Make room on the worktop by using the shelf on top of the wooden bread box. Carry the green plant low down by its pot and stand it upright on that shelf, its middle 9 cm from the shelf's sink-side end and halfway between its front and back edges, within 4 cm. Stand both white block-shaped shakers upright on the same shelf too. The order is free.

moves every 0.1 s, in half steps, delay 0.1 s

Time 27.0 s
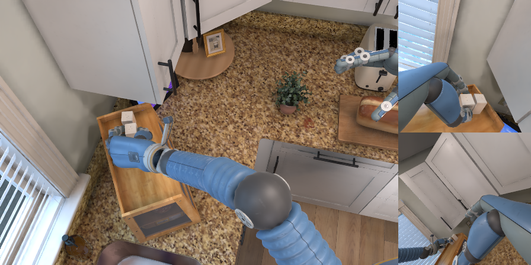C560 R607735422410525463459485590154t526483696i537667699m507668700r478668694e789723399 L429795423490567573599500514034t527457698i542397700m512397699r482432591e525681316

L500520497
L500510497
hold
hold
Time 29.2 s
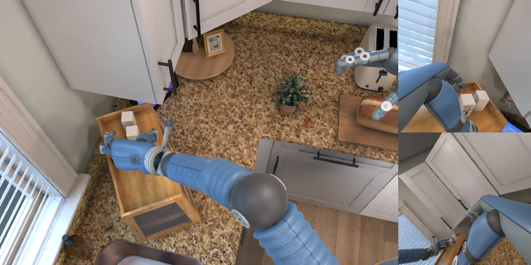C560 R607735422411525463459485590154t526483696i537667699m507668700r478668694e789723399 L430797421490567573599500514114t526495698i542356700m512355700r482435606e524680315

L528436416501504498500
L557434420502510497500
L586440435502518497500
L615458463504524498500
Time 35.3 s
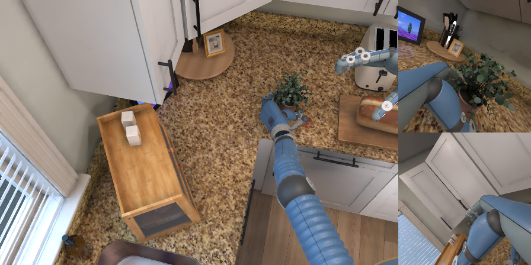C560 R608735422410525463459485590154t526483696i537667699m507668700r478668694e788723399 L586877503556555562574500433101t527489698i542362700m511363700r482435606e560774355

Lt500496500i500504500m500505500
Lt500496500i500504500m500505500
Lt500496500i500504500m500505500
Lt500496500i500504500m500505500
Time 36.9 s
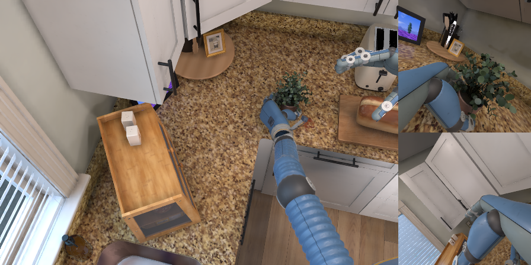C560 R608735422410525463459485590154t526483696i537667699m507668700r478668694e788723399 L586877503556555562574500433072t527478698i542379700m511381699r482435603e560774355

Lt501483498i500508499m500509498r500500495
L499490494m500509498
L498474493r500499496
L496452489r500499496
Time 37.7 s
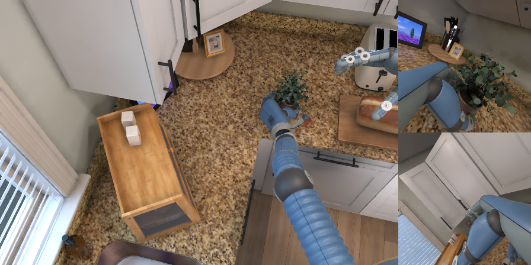C560 R608735422410525463459485590154t526483696i537667699m507668700r478668694e788723399 L583867500554555564576501435071t526477698i542379700m511381699r482434593e554756356

L431398419500496497500e431376476
L425402414500498497500r499498498
L423410410500498497500
L421414409500498497500
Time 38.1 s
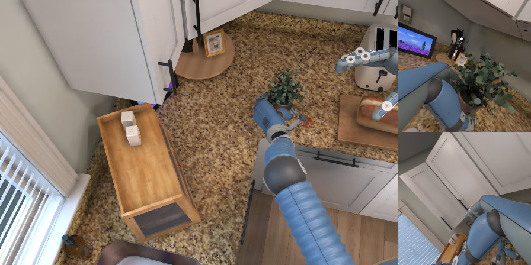C560 R608735422410525463459485590154t526483696i537667699m507668700r478668694e788723399 L571852487551555566579501438071t526477698i542379700m511381699r481432590e543734352

L418418406500496497500
L416420405500496497500
L415424404500496497500
L413426403501498498500
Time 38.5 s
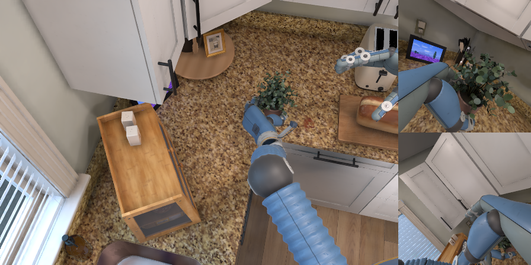C560 R608735422410525463459485590154t526483696i537667699m507668700r478668694e789723399 L557840473548555568581501442071t526477698i542379700m511381699r481431590e532719343

L411430401501498498500
L411430401501496498500
L410432400500496497500
L410434400500494497500e436444415
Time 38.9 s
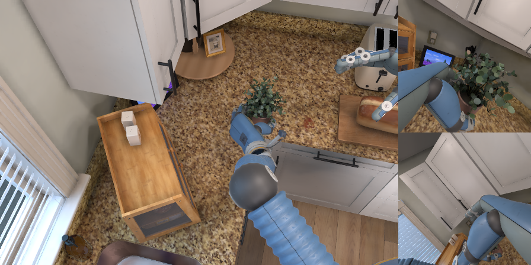C560 R608735422410525463459485590154t526483696i537667699m507668700r478668694e789723399 L543829457546555570583501444071t526477698i542379700m511381699r481431590e520707330

L409434402500494497500e440446410
L409434402501494498500e442450407
L409434402501494498500
L407436401500494500500
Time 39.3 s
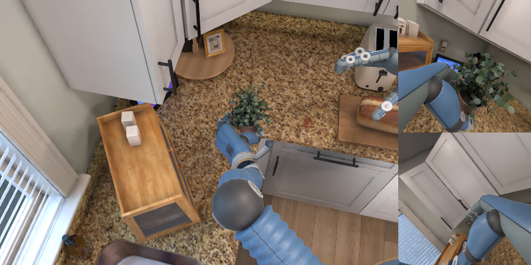C560 R608735422410525463459485590154t526483696i537667699m507668700r478668694e789723399 L528820442543555572585500448071t526477698i542379700m511381699r481431590e511697315

L407436401500494500500
L406436402500494500500
L405436404501494498500
L403436403501492498500
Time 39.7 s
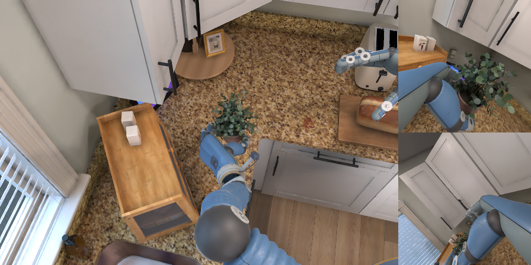C560 R608735422410525463459485590154t526483696i537667699m507668700r478668694e789723399 L513810427540555573587501451071t526477698i542379700m511381699r481431590e503689296

L402436404501492498500
L401438406500492500500e473476382
L401440409500492500500e479480384
L397442411500490500500t503484499e482484387
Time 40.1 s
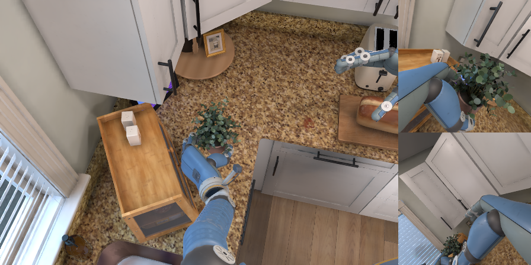C560 R607734422410525463459485590154t526483696i537667699m507668700r478668694e789723399 L497801412537555575590500456071t526477698i542379700m511381699r481431590e498684275

L395444414500490500500e484494388
L391448416502490501500e485500394
L385456419502488501500e484510401
L381466421502488501500e483520410
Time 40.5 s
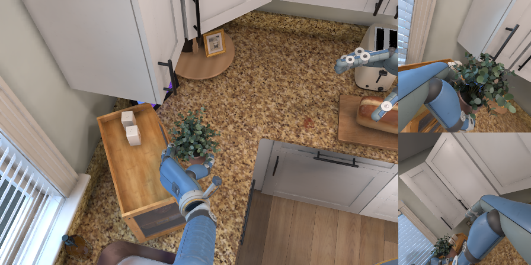C560 R607735421410525463459485590154t526483696i537667699m507668700r478668694e789723399 L480793399533555577592500460071t527477698i542380700m511381699r481431590e495683255

L377480428500488500500
L377494433500488500500
L383508445500488500500
L396516455502488501500
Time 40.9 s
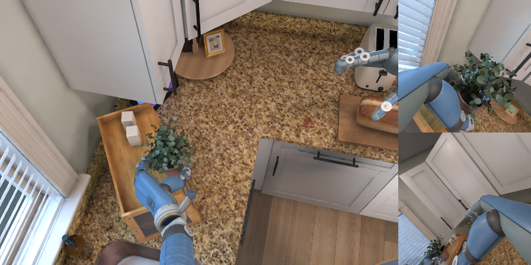C560 R607734421410525463459485590154t526483696i537667699m507668700r478668694e789723399 L460791388529555579594500465071t527477698i542380700m511381699r481431590e492689241

L418520466502490501500
L441516476502492501500
L466508485
hold
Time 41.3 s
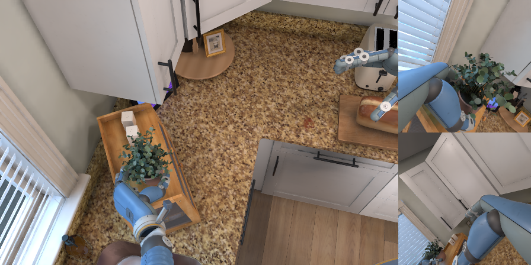C560 R607735421411525463459485590154t526483696i537667699m507668700r478668694e789723399 L446795383526554580595499469071t527477698i542380700m511381699r481431590e488697236

hold
hold
L504494498499498502500
hold
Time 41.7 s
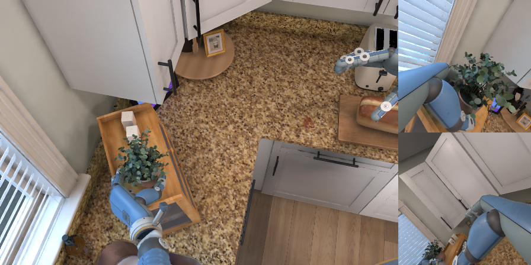C560 R607734421410525463459485590154t526483696i537667699m507668700r478668694e789723399 L444795383525554580595500470071t527477698i542380700m511381699r481431590e488696236

hold
Lt501483498
L504500498
L503510500
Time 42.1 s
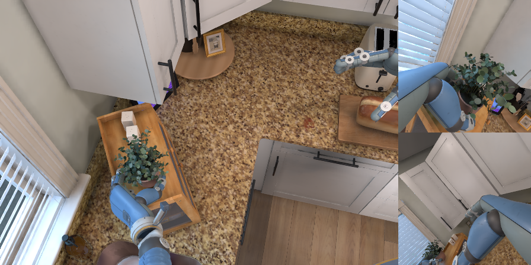C560 R607735421411525463459485590154t526483696i537667699m507668700r478668694e789723399 L444795383524555580596500471071t527477698i542380700m511381699r481431590e488696237

L503520500
L502524501
L503520500
hold
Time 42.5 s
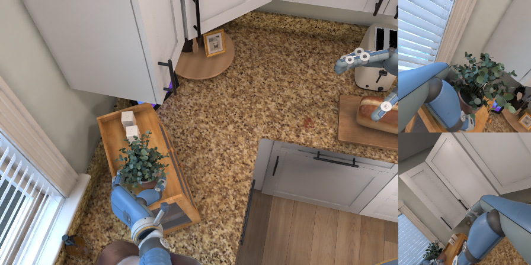C560 R607735421410525463459485590154t526483696i537667699m507668700r478668694e789723399 L444799383525555580596500471071t527477698i542380700m511381699r481431590e487699238

hold
hold
hold
hold
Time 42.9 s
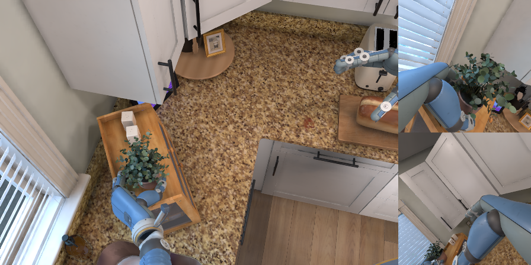C560 R607734421411525463459485590154t526483696i537667699m507668700r478668694e789723399 L444800383524554580596500471071t527477698i542380700m511381699r481431590e487699238

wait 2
L504496498t501492499i500504499m500504499
Lt499500500i500500501m500501500
Lt500501500i500498500m500498500
L504496498t500502500i500497500m500497500
Lt500503500i500496500m500496500
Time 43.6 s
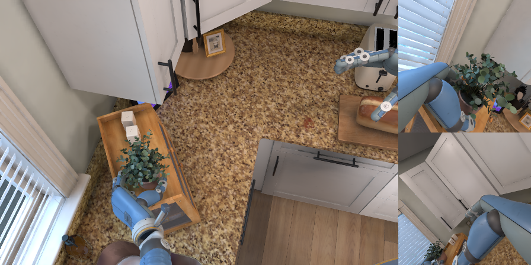C560 R607734421411525463459485590154t526483696i537667699m507668700r478668694e789723399 L444800383524555580596500471075t526479698i542378700m511379700r481431590e487699238

Lt500507500i500491500m500490500r500502504
Lt500514500i500484500m500482500r501503509
Lt500515500i500481500m500480500r501504511
Lt500509500r501502510
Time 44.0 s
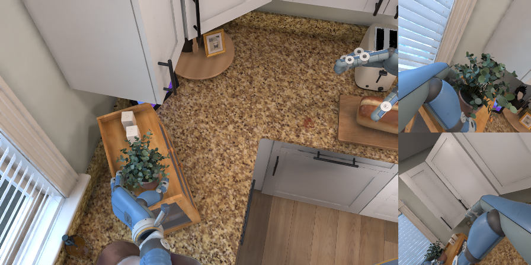C560 R607735421411525463459485590154t526483696i537667699m507668700r478668694e789723399 L444801383524555580596500471105t526492698i542361700m511361700r482435598e487699238

Lr500501507
Lr500500505
hold
L504488491
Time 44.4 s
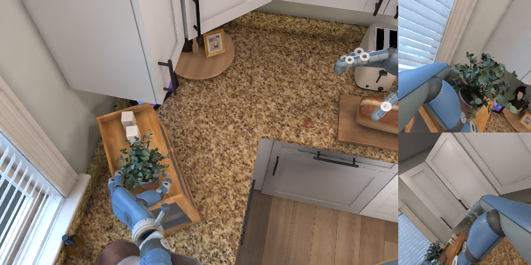C560 R607734421411525463459485590154t526483696i537667699m507668700r478668694e789723399 L444801383524555580596500471114t526495698i542355700m511356700r482436606e487699238

L504478478
L500468463
L496464449
L489470442
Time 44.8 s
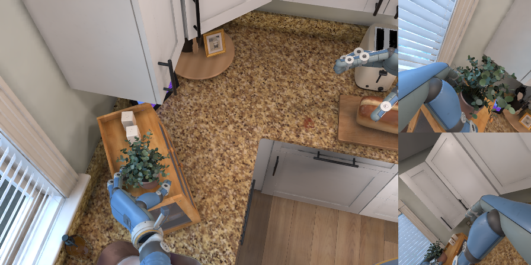C560 R607734421411525463459485590154t526483696i537667699m507668700r478668694e789723399 L444797379524555580596500471114t526495698i542355700m511356700r482436606e488697233

L485478436
L486486435
L489490434
L493492435e510510453
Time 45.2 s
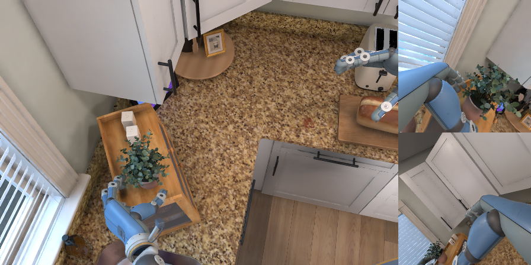C560 R607734421410525463459485590154t526483696i537667699m507668700r478668694e789723399 L441795368524555580596500471114t526495698i542355700m511355700r482436606e490700221

L501490438e518474486
L507488440e525444514
L513486442500502500500e529428532
L519484434e535418544
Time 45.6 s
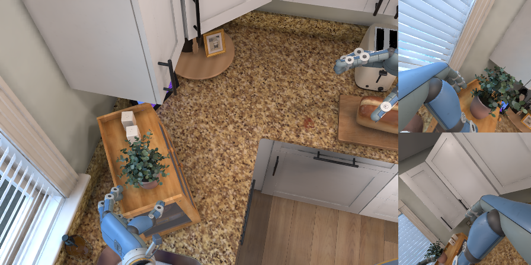C560 R607734421411525463459485590154t526483696i537667699m507668700r478668694e789723399 L441794359524554581596501471114t526495698i542355700m511355700r482436606e494692219

L523484420e544412548
L524484418e543420542
L521484428e536440535
L518486453e520466523
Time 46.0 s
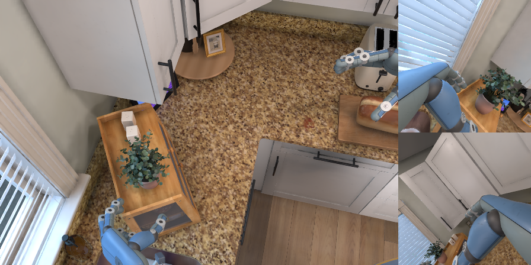C560 R607734421411525463459485590154t526483696i537667699m507668700r478668694e788723399 L443791346523554581596501472114t526495698i542355700m511355700r482436606e502678225

L511492476e508486516
hold
hold
hold
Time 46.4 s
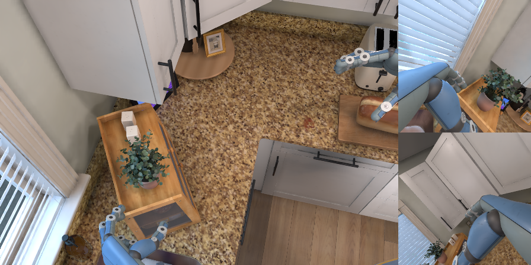C560 R607735421411525463459485590154t526483696i537667699m507668700r478668694e788723399 L444791344524554580596500471114t526495698i542355700m511355700r482436606e504676226

hold
hold
hold
L506494499
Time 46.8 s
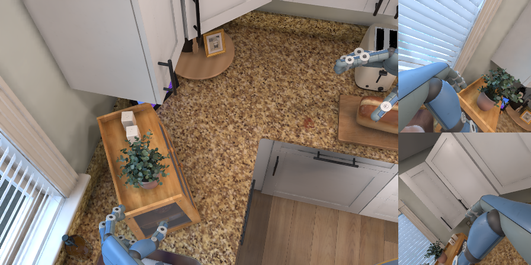C560 R607734421411525463459485590154t526483696i537667699m507668700r478668694e788723399 L444791343525554580596500470114t526495698i542355700m511355700r482436606e504676226

L507494500
hold
L507494500
hold
hold
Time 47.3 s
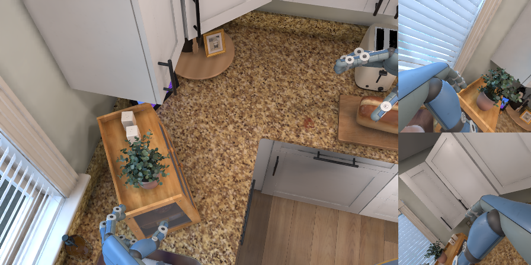C560 R607735421411525463459485590154t526483696i537667699m507668700r478668694e788723399 L445791344525554580596500470114t526495698i542355700m511355700r482436606e504675227

hold
hold
hold
hold
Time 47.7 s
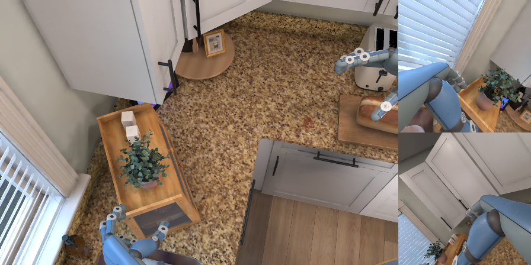C560 R607734421411525463459485590154t526483696i537667699m507668700r478668694e788723399 L445791344525554580596500470114t526495698i542355700m511355700r482436606e504675227

hold
hold
hold
hold
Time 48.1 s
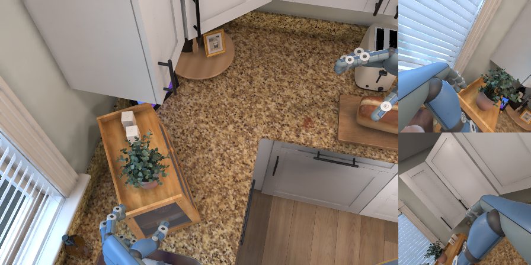C560 R607734421411525463459485590154t526483696i537667699m507668700r478668694e788723399 L445791344525554580596500470114t526495698i542355700m511355700r482436606e504675227

done
